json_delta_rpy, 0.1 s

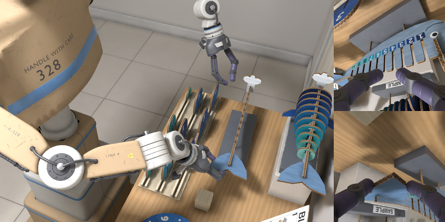R 559 23 124, 43 51 -74, -76 65 0, 40, tips 0 -28 146, 0 29 146. L 494 296 216, 49 -27 -83, 45 89 -2, 15, tips 0 16 146, 0 -15 147. Base. Camera 678 -601 1007, -28 63 -73, 91 41 0

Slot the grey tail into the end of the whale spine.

{"right": {"grip": 0.39, "thumb": {"thumb_x": 0.0, "thumb_y": -4.7, "thumb_z": 0.0}, "index": {"index_x": 0.0, "index_y": 3.9, "index_z": 0.1}}}
